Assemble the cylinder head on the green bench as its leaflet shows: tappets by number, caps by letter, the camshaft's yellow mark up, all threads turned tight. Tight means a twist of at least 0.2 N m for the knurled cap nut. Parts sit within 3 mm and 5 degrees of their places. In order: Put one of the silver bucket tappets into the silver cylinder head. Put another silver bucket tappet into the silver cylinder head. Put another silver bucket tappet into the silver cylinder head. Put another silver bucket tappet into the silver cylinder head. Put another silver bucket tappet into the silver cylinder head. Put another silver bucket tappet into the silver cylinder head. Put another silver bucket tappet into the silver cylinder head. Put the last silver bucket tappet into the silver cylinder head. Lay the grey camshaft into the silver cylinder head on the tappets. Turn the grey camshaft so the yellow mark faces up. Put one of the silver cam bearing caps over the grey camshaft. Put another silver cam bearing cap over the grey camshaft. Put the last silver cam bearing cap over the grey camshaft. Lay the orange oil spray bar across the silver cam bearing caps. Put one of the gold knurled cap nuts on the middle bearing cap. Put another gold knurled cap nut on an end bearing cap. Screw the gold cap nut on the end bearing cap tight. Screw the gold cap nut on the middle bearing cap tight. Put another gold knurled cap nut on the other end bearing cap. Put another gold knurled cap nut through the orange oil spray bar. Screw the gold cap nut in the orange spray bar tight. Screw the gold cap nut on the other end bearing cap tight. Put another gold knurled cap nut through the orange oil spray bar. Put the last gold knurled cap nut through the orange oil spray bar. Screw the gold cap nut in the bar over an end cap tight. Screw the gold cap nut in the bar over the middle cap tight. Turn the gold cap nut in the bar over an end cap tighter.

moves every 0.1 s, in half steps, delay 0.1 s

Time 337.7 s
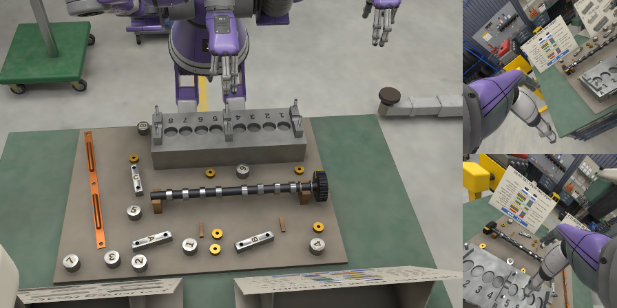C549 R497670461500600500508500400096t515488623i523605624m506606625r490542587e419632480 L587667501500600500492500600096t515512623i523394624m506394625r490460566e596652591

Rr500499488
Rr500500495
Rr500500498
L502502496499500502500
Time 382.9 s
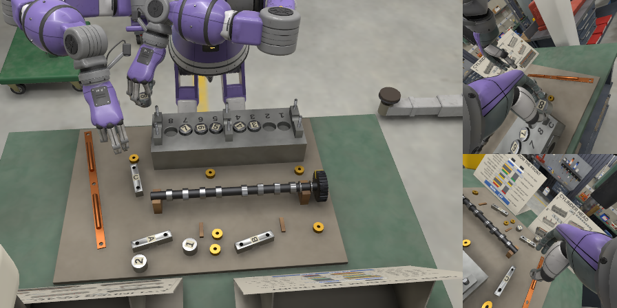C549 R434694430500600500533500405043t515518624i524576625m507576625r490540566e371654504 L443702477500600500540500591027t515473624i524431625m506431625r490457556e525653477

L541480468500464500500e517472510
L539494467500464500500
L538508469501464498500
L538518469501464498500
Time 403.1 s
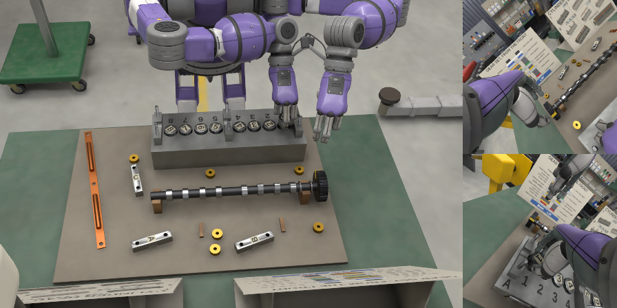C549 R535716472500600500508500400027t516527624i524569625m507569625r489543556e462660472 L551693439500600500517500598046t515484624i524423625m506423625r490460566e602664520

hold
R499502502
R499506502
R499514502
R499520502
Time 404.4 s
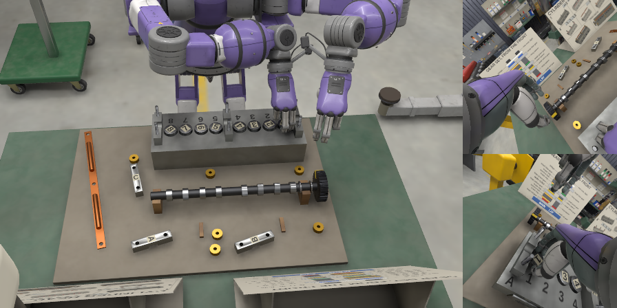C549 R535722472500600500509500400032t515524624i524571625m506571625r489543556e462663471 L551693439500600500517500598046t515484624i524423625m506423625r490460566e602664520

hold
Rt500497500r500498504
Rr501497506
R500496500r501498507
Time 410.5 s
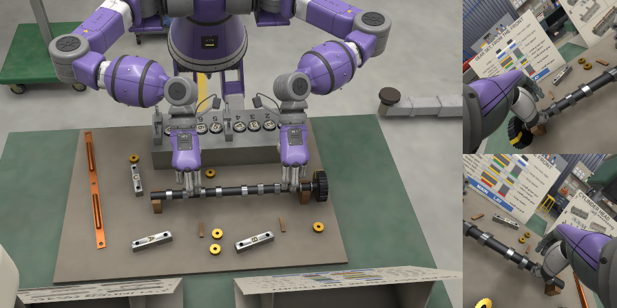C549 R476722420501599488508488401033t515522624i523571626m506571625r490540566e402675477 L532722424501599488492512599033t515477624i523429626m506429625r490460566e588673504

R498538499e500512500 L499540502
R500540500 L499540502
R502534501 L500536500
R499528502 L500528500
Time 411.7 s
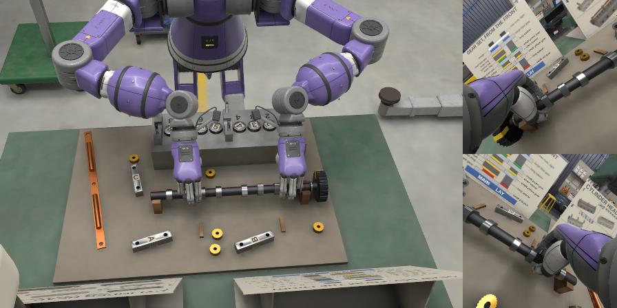C549 R476732420501599488508488401021t515530624i523565626m507567626r490540566e403679477 L532733424501599488493512599024t515473624i523434626m506433625r490460566e587679503

Rt500504499m499495499 Lt500496500i500501500m500505500
Rt501516495i499491497m499488497r500500497 Lt500496500m500499500
Rt502522492i498488496m499485496 Lt501495499i500505499m500503499
Rt503523491i498487495m499489496r500500497 Lt502484495i499512497m500509496r500500498
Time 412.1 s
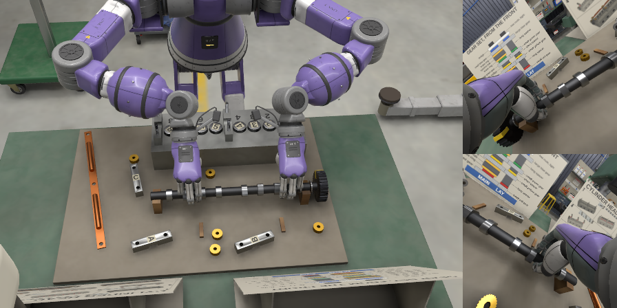C549 R476732420501599488508488401016t515532624i524563625m506564625r490541565e403679477 L532733424501599488493512599020t515470625i524435626m506435626r490460566e587679503

Rr500500497 Lt503475490i498517495m499515494r500500497
R500496500 L500498500t503474489i498516494m499514494
R500486500t503525490i498486495m500490496r500500497 L500486500t503473489i498515495m499514494r500500497
R499472502t503527488i498484494m500488495r500500497 L499472502t503471487i498516494m499515493r500500497
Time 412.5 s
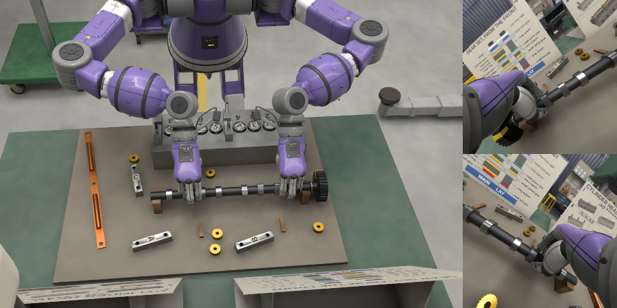C549 R476732420501599488508488401015t515533624i523563625m506563625r490541561e403679477 L532733424501599489492511599013t515467624i523439625m506438625r490460563e587679503

R498450504t503528488 L498448504t503469486i498517494e505472504
R498434510501500498500t503527488m499489495r500501497 L500426509r500500497e507462508
R499424532506500501500t503525490i498485495 L499410530504500502500e511458514
R500428555513500501500t503524490i498486495m499490496 L499416556513500501500e517460521
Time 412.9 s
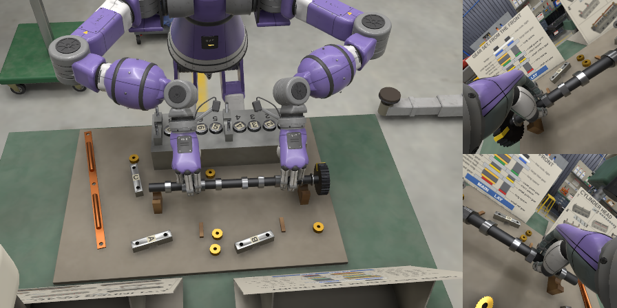C549 R476723421501599489508489401015t515533623i523563625m507563624r490541557e402675477 L532724425501599489492511599013t515467624i524439626m507439625r490460560e588675504

R498434567515500500500t503523491r500501499 L497424569515502500500r500499498e518460523
R496438573517500501500t503522491i498487495m499491496 L498432573515502500500e514466522
R496440573517500501500t502521492r500501499 L498432572515500500500e512466521
R498440573517500501500i499488496m499492497 L498434573517500501500r500499499e511460520
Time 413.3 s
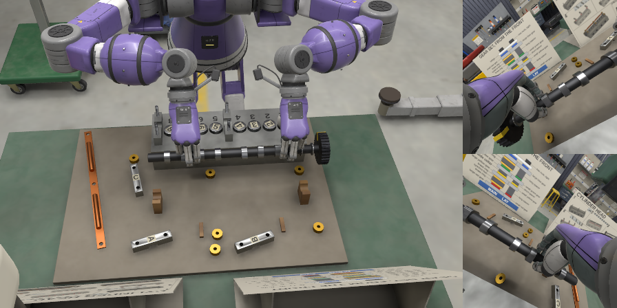C549 R475709435500600499508499400015t515533624i523563625m506563624r490542556e400668479 L532711439500600499493501600013t516467624i524439626m507439625r490459557e592668509

R497446575516500503500 L499440576517500501500
R496452582513500501500i499487496 L497446580513500501500
R495472588508500501500e489472510 L496466586508500501500r500499499
R494490592 L495484590
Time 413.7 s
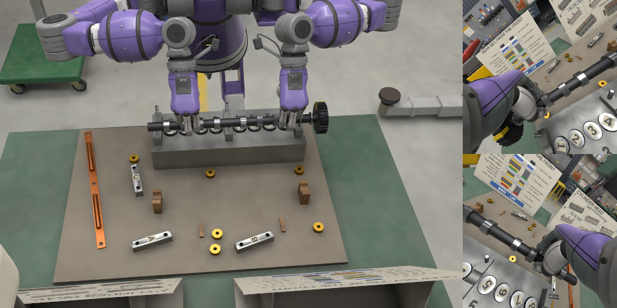C549 R475700451500600509509509401015t515533624i524563625m506563625r490543556e398661481 L531701455499600509492491599013t516467624i524439626m507439625r490458557e594662514

R492514580 L494508581
R493534565 L495530564
R496544538t502520493i498488496 L499540537
R498544514 L501538513
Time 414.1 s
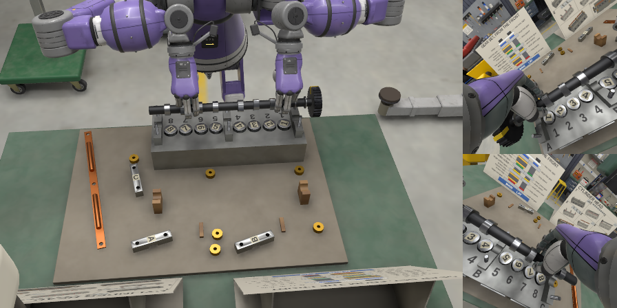C549 R473704466499600509509509401015t515533624i524563625m506563625r490543556e396660482 L530705471499600510493490599013t516467624i524439626m507439625r490457556e598662520

R499534502 L500528500
R498520499 L501516498
R497506501t502519493
hold
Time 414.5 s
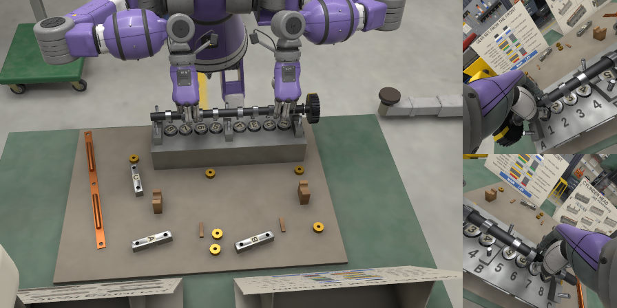C549 R473710467499600509509510401015t515532624i524563625m506563625r490543556e396664481 L530711471499599510493490599013t516467624i524439626m507439625r490457556e599666520

R499500502
Rt502520492
L500494500
R497502501 L500498500
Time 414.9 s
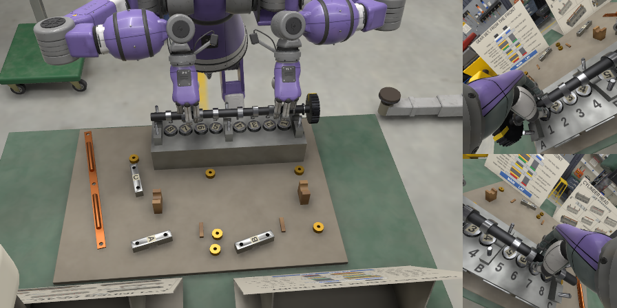C549 R473710467499600510509510401015t515533624i524563625m506563625r490543556e396664481 L530711471499599510493490599013t516467624i524439626m507439625r490457556e599666521

R498508504t502521492i498487495m500491496 L500504500
R499514502t502522492i498486495 L500508500
R499518502m499490496 L502512501
R499518502t502523491e498508499 L502512501
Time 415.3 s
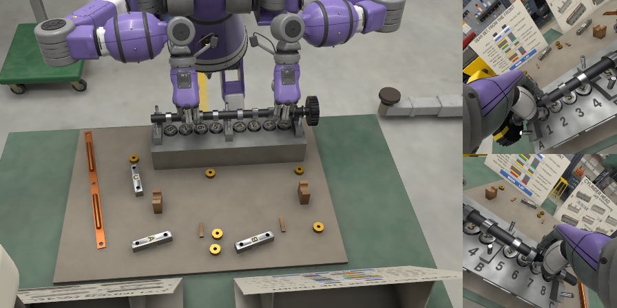C549 R473713467499600510509510401015t515533624i523563625m507563625r490543556e396665481 L530714471499599510493490599013t516467624i524439626m507439625r490457556e599667520

R499518502t502522491e496506500 L500512500e503504499
R497520501e497508501 L499514502e503502499
R498520499t502517494i499490497m500493497e497508501 L500518500t502476491i498513495m499511495e501502498
Rt500506498i500497499m500498499 L500512500t500492498i499504499m500504499
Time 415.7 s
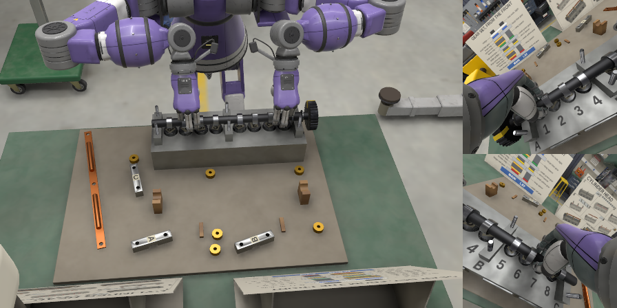C549 R473717467499600510509510401015t515532623i524563625m506563625r490543556e396667481 L530718471499599510493490599013t516467624i524439626m507439625r490457556e599668520

R499502502t500499500i500501500m500501500 Lt500501500i500499500m500499500
R499502502t500499500 Lt500501500i500498500m500498500
Rt500498500i500502500m500502500 Lt500502500i500498500m500498500
Rt500498500i500502500m500502500 Lt500502500i500498500m499498500
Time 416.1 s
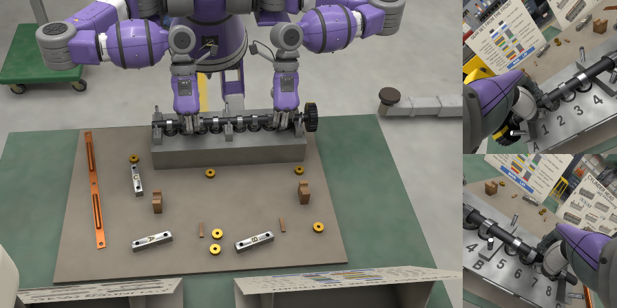C549 R473718467499600509509509401019t515531624i524564625m507564625r490543556e396668481 L530719471499600510493490599017t516469624i524437626m507436625r490457556e599669520

Rt500494500i500506500m500506500r500499502 Lt500505500i500494500m499495500r500501502
Rt500494501i500506500m499507501r500499505 Lt500507500i500491499m499492499r500501505
Ri500504500m499507501r500499506 Li500491499m499492499r500501505
Ri500501500m499505501r500499506 Li500497500m500497500r500501506
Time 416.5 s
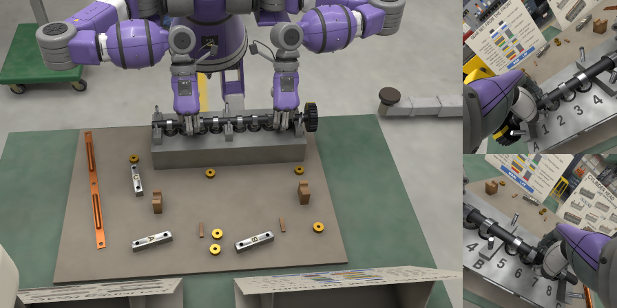C549 R473719467499600510509510401030t515525624i524570625m506571625r490542559e396668481 L530719471499600510493490599030t515475624i523430625m506430625r490458559e599669520

Rt500499500m500499500r500499505 Lm500501500r500501505
Rr500499504 Li500502500r500501504
Lm500502500
hold
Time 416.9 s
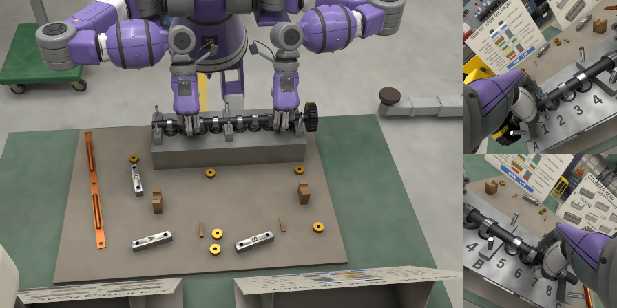C549 R473719467499600510509510401032t515524624i524571625m506571625r490540565e396668481 L530719471499599510493490599033t515477624i523429625m506429625r490460565e599669520

Lr500500501
R500496500 L500498500t500504500i500497500m500496500
R500480500 L502492501t500509500i500491500m500490500
R499462497 L502484501t500514500i500486500m500486500
R485440489500498500500 L504480502t500517500i500483500m500484500
R469432477498494499500 L504478500t500518500i500483500m500483500
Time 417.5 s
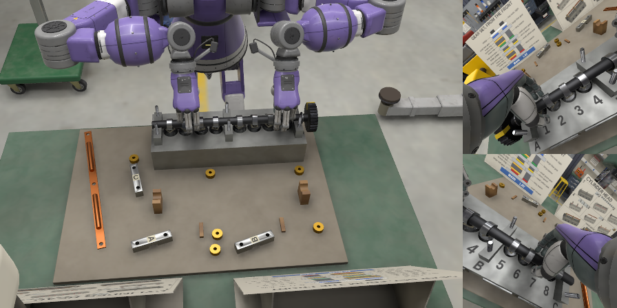C549 R473715467499600510509510401032t515524624i524571625m506571625r490540566e396666481 L530717472499600510493490599049t515485624i523421625m506421625r490460566e600668521

R447444461496490498500 L509472500498500499500t500515500i500483500m500482500
R430462446496488498500 L515466500t500513499i500491500
R420472440496486500500e430506558 L521462503496500498500t500507500i500495500
R416474438494486499500e438506560 L523460502i500498500
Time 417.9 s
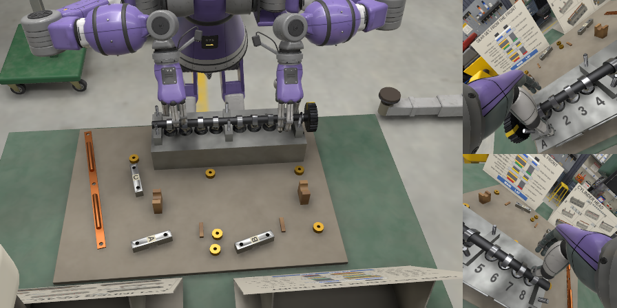C549 R464703459499600508515508401032t515524624i524571625m506571625r490540566e385664489 L532712472499600509493491599091t515505624i524400625m506399625r490460566e600666523

R418474439494486499500 L530466502496500498500
R419476437494486499500 L534472502496500500500
R422478440494486499500 L536474503496500500500
R424478444494488499500 L539474502496500498500
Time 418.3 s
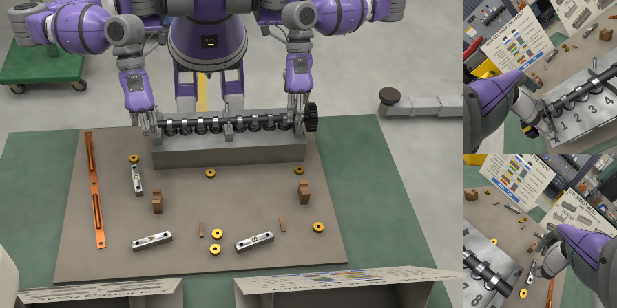C549 R447698446499600504525504403032t515524624i524571625m506571625r490540566e374666500 L538705472499600506493494600096t515508624i524398625m506398625r490460566e603665530

R437480454496490498500 L541482501496500498500
R456486467498492499500 L543492502494500499500
R478492481 L544498504494500499500
L541500505
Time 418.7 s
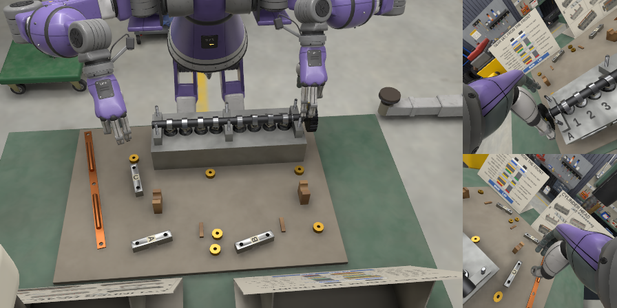C549 R434694436500600501532501405032t515524624i524571625m506571625r490540566e370667505 L546701472500600503493497600096t515508624i524398625m506398625r490460566e606667538

L527508503496500498500
L512514499
L504518500
L503518499
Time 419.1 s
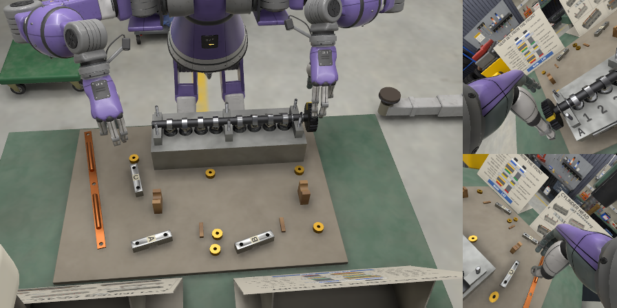C549 R433694436500600501533501406032t515524624i524571625m506571625r490540566e370667505 L552702473501600500493500600096t515508624i524398625m506398625r490460566e608669545

L502512501
hold
hold
L500500500
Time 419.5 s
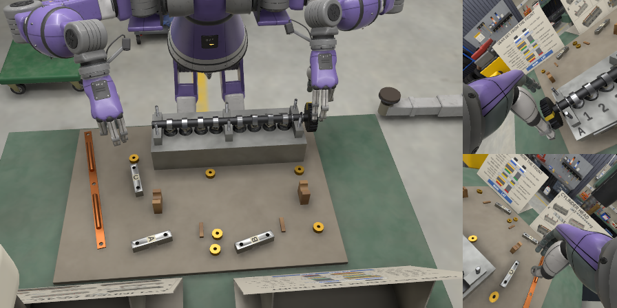C549 R433694436500600501533501405032t515524624i524571625m506571625r490540566e370667505 L553705473501600500493500600096t515508624i524398625m506398625r490460566e608670546

L500502500
L500514500
L500528500
L500542500501500503500
L499548502
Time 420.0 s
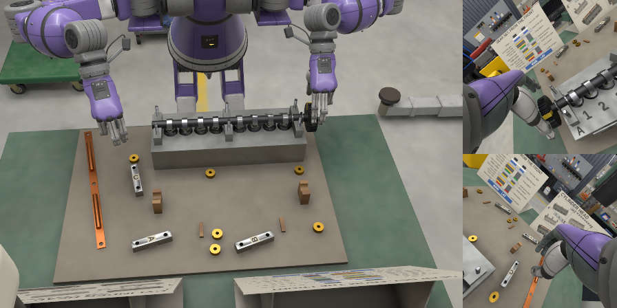C549 R433694436500600501533501405032t515524624i524571625m506571625r490540566e370667505 L553709473501600500493500600096t515508624i524398625m506398625r490460566e608671546

L499548502
L500538500
L500522500
hold
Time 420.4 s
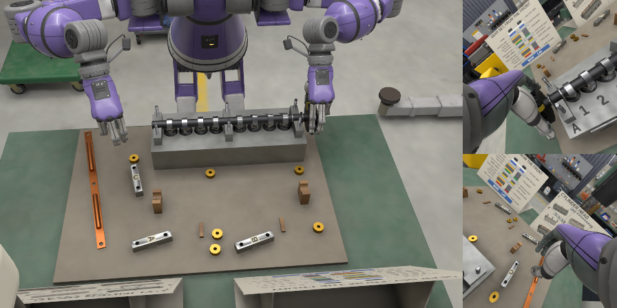C549 R433694436500600501533501405032t515524624i524571625m506571625r490540566e370667505 L553717473500600500493500600096t515508624i524398625m506398625r490459566e608673548

hold
Lt500497500i500501500m500503500
Lt500491500i500507500m500509500
Lt500488500i500510500m500512500
Lt500490500i500510499m500506500
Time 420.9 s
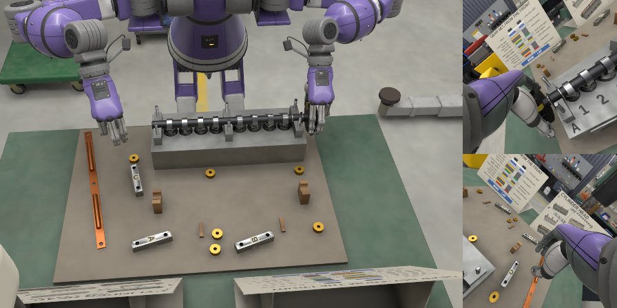C549 R433694436500600501533501405032t515524624i524571625m506571625r490540566e370667505 L553718473500600500493500600088t515504625i524401626m506401625r490460566e608673548

Lt500495500i500503500m500501500
Lt500495500i500500501m500503500
Lt500486500i500505501m500508500r500500497
Lt501477500i499510501m500512500
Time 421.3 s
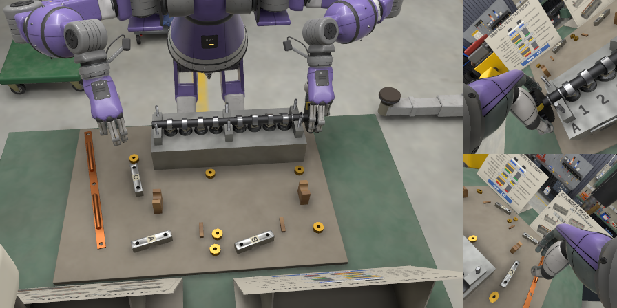C549 R433694436500600501533501405032t515524624i524571625m506571625r490540566e370667505 L553718473500600500493500600077t515498624i524406626m506406625r490460566e608673548

Lt501476499i499512500m500513499r500500497
L501500498506500501500t501475499i499512500m500514499r500500497
L502500496513500501500r500500497
L500500496520500500500r500500497
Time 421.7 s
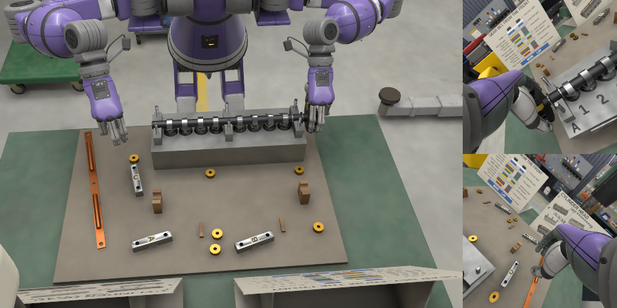C549 R433694436500600501533501405032t515524624i524571625m506571625r490540566e370667505 L553718473499600503493497600074t516497624i524408626m506408625r490459562e608673547

L500500496526500501500r500500497
L501500494528500502500e492486459
L501500494530500502500r500499497
L500500496530500502500
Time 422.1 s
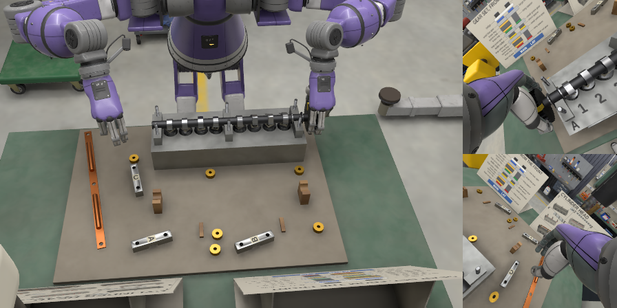C549 R433694436500600501533501405032t515524624i524571625m506571625r490540566e370667505 L553718473498598520493479598074t516497624i524408626m507408625r490459558e607671540

L500500496528500502500
L500500496528500502500r500499499
L500500496528500502500
L500500496528500502500
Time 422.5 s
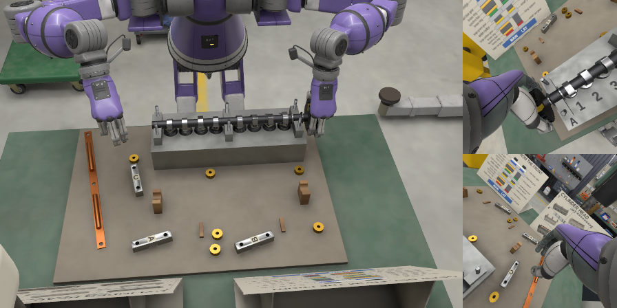C549 R433694436500600501533501405032t515524624i524571625m506571625r490540566e370667505 L553718473497591540493460591074t516497625i523408625m506408625r490458556e605670532

L500500496528500502500
L500502496528500502500
L500502496523500502500e485492469
L499500497515500500500
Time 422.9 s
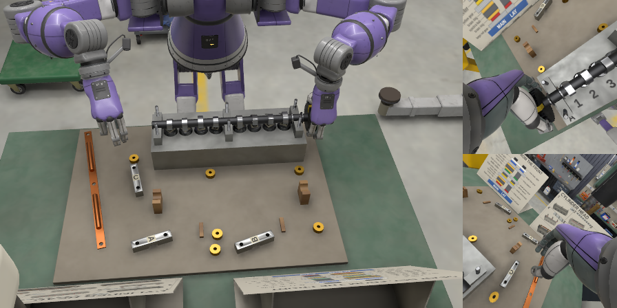C549 R433694436500600501533501405032t515524624i524571625m506571625r490540566e370667505 L553718473495582557494442582074t515497625i523408625m506408625r490458556e601669524

L501500498509500500500
hold
hold
hold
